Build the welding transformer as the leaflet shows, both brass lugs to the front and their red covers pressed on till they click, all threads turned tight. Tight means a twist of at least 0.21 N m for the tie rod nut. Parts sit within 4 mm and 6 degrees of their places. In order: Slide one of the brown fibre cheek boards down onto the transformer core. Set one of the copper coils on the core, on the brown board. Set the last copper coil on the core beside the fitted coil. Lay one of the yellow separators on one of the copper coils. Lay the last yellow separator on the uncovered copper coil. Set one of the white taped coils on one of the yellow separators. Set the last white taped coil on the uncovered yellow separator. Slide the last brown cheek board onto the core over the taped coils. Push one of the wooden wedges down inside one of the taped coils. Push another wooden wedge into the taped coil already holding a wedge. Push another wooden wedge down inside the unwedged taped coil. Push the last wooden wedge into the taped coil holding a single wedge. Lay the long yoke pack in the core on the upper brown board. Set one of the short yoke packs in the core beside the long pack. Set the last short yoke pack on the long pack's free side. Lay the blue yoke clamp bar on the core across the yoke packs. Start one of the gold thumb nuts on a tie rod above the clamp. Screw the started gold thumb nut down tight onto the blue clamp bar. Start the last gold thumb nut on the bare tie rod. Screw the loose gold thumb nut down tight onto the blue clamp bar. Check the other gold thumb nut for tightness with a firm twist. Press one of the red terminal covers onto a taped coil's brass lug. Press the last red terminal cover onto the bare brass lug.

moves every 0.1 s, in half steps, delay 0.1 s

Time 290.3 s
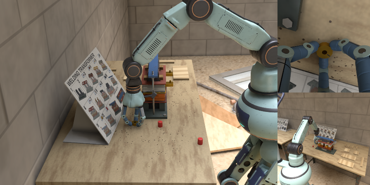C525 R488696591500600500476500403021t500483646i518510646m484509646e552577603

Rt500511495
hold
hold
R501478494500498500500
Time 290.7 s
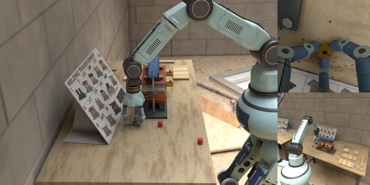C525 R488696592500600500476500403021t500483646i518510646m484509646e552577603

R501452482500494500500
R507426461500476500500
R512412444500454500500
R514400443500436500500
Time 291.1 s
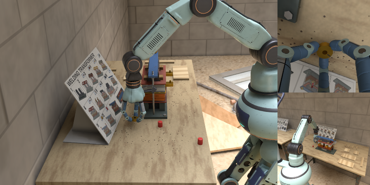C525 R489685586500600500489500401021t500483646i518510646m484509646e558569600

R516396455500426500500
R518390483500422500500
R520392513500422500500
R524396539500422500500
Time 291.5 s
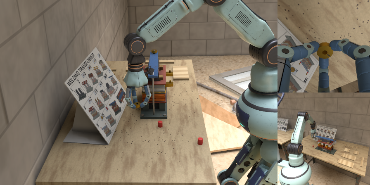C525 R492661579499600500543500410021t500483646i518510646m484509646e569558601

R526406557502422498500
R532416572502422498500
R540428581502424500500
R546442582502436500500
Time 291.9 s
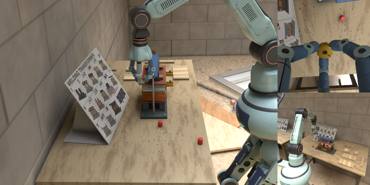C525 R499642592500600500586500449021t500483646i518510646m484509646e581549608

R547458578502452500500
R536484555500474500500
R521502533500490500500
R508506515
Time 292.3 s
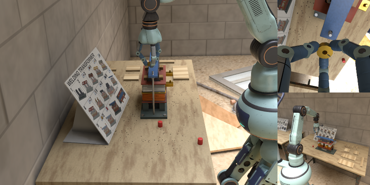C525 R508635607499600499597501477021t500483646i518510646m484509646e590544612

R503502504502500498500
hold
hold
hold
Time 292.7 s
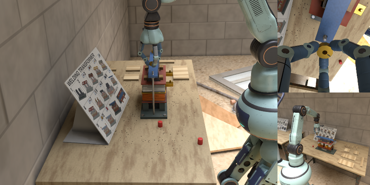C525 R509635608500600500597500477021t500483646i518510646m484509646e590544612

hold
R500516502
R501530504
R501536504i484491491
R500532502500500502500
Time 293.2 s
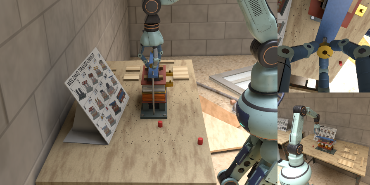C525 R509640608501600500597500477021t500483646i518510646m484509646e588545612

R500518500
hold
hold
R500508500
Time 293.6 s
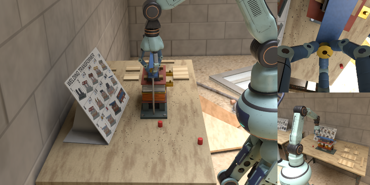C525 R509643608500600500597500477021t500483646i517510646m484509646e588545612

R500514500500508498500t500510496i485491492m513493494
R500510500500548498500
R500504500500592500500i486492492m512494494
R500504500500614500500
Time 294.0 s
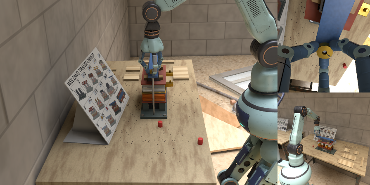C525 R509645608500600500589500454021t500482646i518509646m485509646e587545612

R500504500498618500500t500510496i485493493
R500504500498618500500
R502502498500620498500
R502502498500618498500
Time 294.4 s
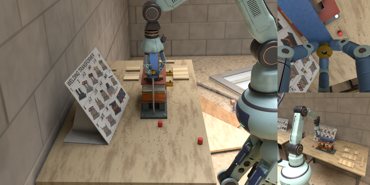C525 R509645609500600500521500402021t500482646i518509646m485509646e586545612

R500504498498618500500i486494493m511494495
R500504498498618500500
R499502496498618500500
R499502496500620500500
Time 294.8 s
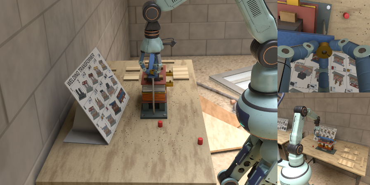C525 R509645609500600500438500422021t500482646i518509645m484509646e587545612

R499502496498620500500
R499502496498620500500
R497502496498620500500
R497502496498618500500
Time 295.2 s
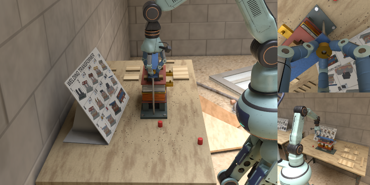C525 R509645609500600500400500499021t500482646i517509645m484509646e587545612

R497502496498618500500
R497502496498618500500
R495502497500618500500
R495502497500618500500
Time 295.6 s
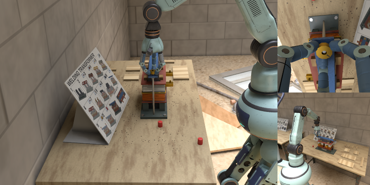C525 R509645609500600500436500577021t500482646i517509645m483509646e587545612

R496502499500618500500
R496502499498620502500
R496502499498618502500
R498502500500618500500
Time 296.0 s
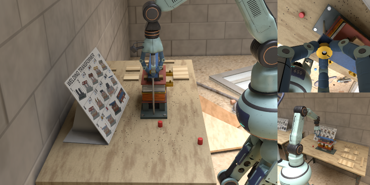C525 R509645608500600500519500598021t500483646i517510645m483509646e587545612

R498502500500620500500
R498502500500618500500
R498502500500610500500
R498502500500570500500
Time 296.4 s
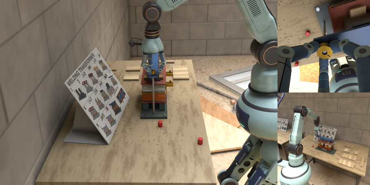C525 R509645608500600500587500548021t500483646i517510645m484509646e586545612

hold
hold
hold
Rt500505498i493496497m506496497
R500502500500492500500t500499500i499500500m501500500
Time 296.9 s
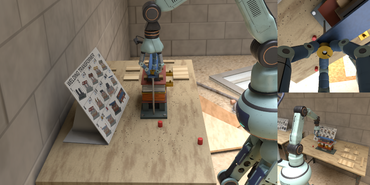C525 R509645608500600500596500530021t500483646i517510645m484510646e586545612

R500502500500454500500t500498500i502501500m498501500
R500502500500414500500t500496500i503502500m496502500
R498502500500394502500t500493500i505502500m496503500
R498500500500390502500i506502500m496503500
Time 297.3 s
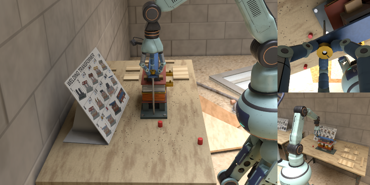C525 R509645608500600500574500567028t500480646i520512646m481511646e587545612

R500498500502390500500i502501500
R502500500502390500500t500499500i500500501m499501500
R500500500500390500500
R500500500500392500500
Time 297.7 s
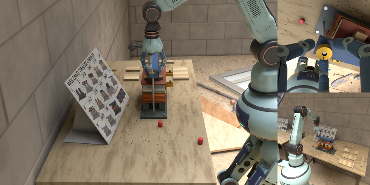C525 R509645608500600500500500600036t500474647i523513646m478513647e587545612

R500500500500390500500
R500500500500390500500i499500500
R500500500500392500500
R500500500500392500500
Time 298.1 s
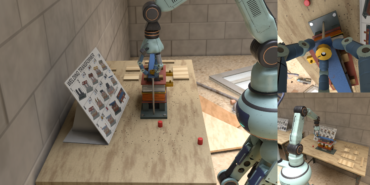C525 R509645608500600500427500568035t500474647i522513647m478513647e587545612

R500500500500390500500
R500500500502390500500
R500500500502392502500
R500500500500390500500
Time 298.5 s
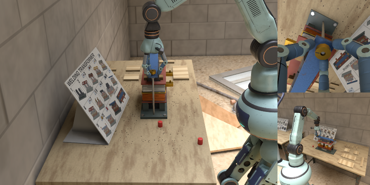C525 R509645608500600500400500492035t500474647i522513647m478513647e587545612

R500500500500390500500
R498500500500390500500
R500500500500392500500
R500500500502390500500
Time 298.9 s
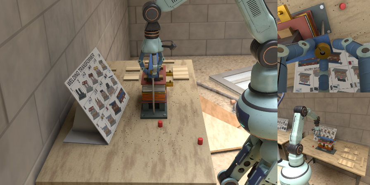C525 R509645608500600500431500428035t500474647i522513647m478513647e586545612

R500500500502390502500
R500500500500390500500
R500500500500390500500
R500500500500390500500
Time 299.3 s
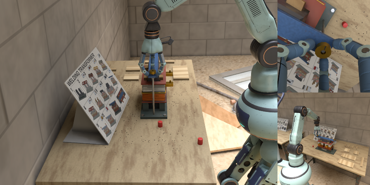C525 R509645608500600500505500400035t500474647i522513647m478513647e586545612

R500500500502390500500
R500500500502390502500
R500500500500392500500
R500500500500398500500
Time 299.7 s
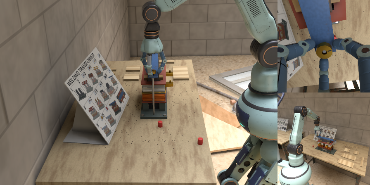C525 R509645608500600501583500445035t500474647i522513647m478513647e586545612

R500504500500436500500
R500506500500476500500
hold
R500504500
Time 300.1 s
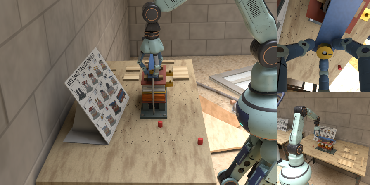C525 R509646608501600500598500482035t500475647i521513646m478513647e586546612

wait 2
R500500500t500511500i492495500m509494500
R500496500t500503499i497498499m504497499
Rt500507497i491494496m509494496
Rt500509495i486492493m512493493
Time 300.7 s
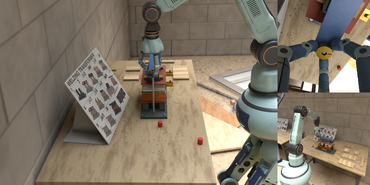C525 R509645608501600500598499482025t500480646i519511647m483510646e586545612

R498498498500502500500t500506498i490494496m508495496
R498498498500510500500m507496497
R498498500500546500500i491494496m507495497
R500498500500586500500t500506498i489493495m509494496
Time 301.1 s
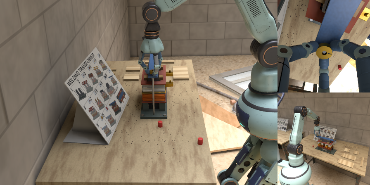C525 R509645608501600500597499474023t500481645i518510646m484510645e586546612

R500498500500606500500t500508497i487493494m510493495
R500498500500608500500i486493493m510493494
R500498500500610500500
R500498498498610500500
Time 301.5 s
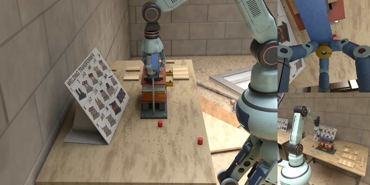C525 R509645608501600500559500419022t500481646i517509646m485510645e586545612

R500498498498610500500t500509496i487494494
R500498500500610500500
R500498500500610500500
R500498498500610500500
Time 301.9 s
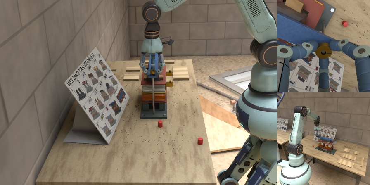C525 R509645608500600500480500402022t500481646i517509646m485509645e586545612

R500498498498610500500
R500498498498610500500
R500498498498610500500
R500498498500610500500
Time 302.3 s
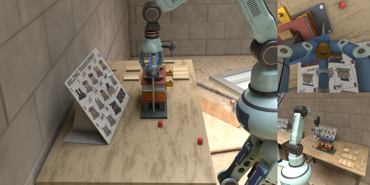C525 R509645609500600500410500457022t500481646i516509646m484509645e586545612

R500498498500610500500
R500498498498610500500
R500498498498610500500
R500498498500610500500
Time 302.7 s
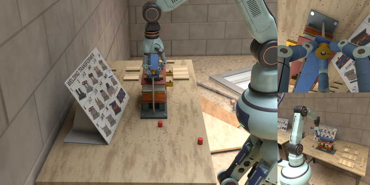C525 R509645609500600500408500538022t500481646i516510646m483509645e587545612

R499498496500610500500
R499498496498610500500
R498498498498610500500
R498498498500610500500i490492494m512492494
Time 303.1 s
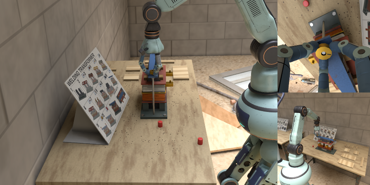C525 R509645608500600500465500594022t500482645i515511646m483510646e586545612

R500498498500610500500
R500498498500610500500
R498498498500612500500
R498498498500610500500
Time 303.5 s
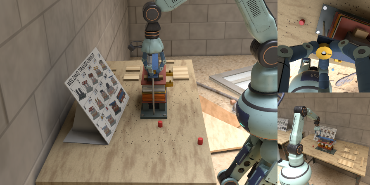C525 R509645609500600500546500589022t500482645i516510646m484510645e586545612

R498498498500610500500
R498498498500600500500
R498498498500562502500
R498498498500522502500
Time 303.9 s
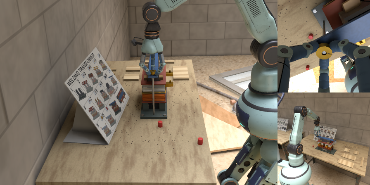C525 R509645608501600500594499533022t500482645i517510646m484510645e586545612

R498496498500504500500i488492493m510491494
hold
hold
R500500500500500500500
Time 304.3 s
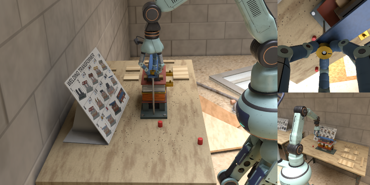C525 R509645608500600501596499528022t500482645i517510646m484510645e586545612

hold
hold
hold
R500500500
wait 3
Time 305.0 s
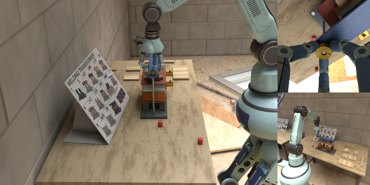C525 R509646609500600501596499528022t500482645i516510646m484510645e586545612

Ri488493494m509492495
R498498498t500504498i494497497m504496498
R498496498500492500500t500499500i501500500m500501500
R498496498500454500500t500497500i502501500m498501500
R500498498500412502500t500496500i503501500m497502500
R500500500500394502500
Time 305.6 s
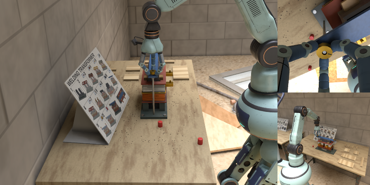C525 R509645608500600500586500550026t500480646i519512646m482511646e586545612

R500500500500390500500m499501500
R500500502500390500500t500499500i501500500m499501500
R500500502502392500500m499500500
R500500500502390500500t500498500i501500500m498500500
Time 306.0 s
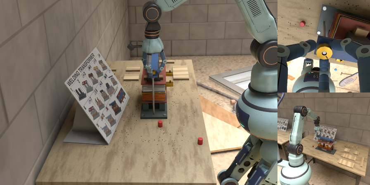C525 R509645608500600500512500599031t500477646i520512646m480512646e587545612

R500500498500388500500t500498501m498500501
R500500500500390500500i501501501
R500500502500392500500m499501501
R500500500500390500500i501501500
